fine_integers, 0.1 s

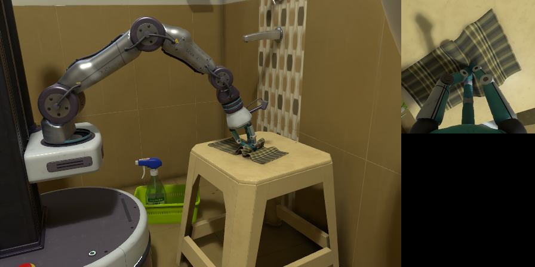R 570 -133 442, 39 -10 -92, -63 -75 -18, 0, tips 0 1 121, 8 4 128, -4 2 126. Camera 87 -966 785, 34 89 -30, 93 -37 -3
56968,-13304,44165,-28292,10905,-6293,0,0,54,12133,751,433,12848,-412,238,12565

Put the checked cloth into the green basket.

57023,-13266,46995,-28261,10882,-6303,6397,0,2989,9277,-3987,-2330,6786,3417,-1979,6932
